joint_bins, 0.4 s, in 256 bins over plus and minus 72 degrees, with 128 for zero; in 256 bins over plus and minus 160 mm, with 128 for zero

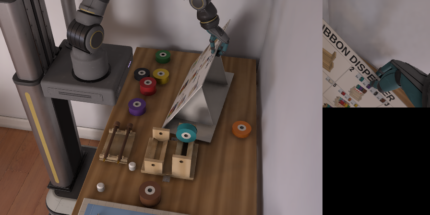R joints -66 30 -70 101 33 47 -4, 512 70 239, -21 4 -98, 96 -16 -22, 0, tips 13 35 104, 18 44 105, 4 45 105. Torso joints 574. Base. Camera 522 -1029 1024, -13 70 -70, 98 18 0

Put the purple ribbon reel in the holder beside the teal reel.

98 119 104 135 119 126 132 0 128 128 128 128 128 128 128 128 128 128 128 128 128
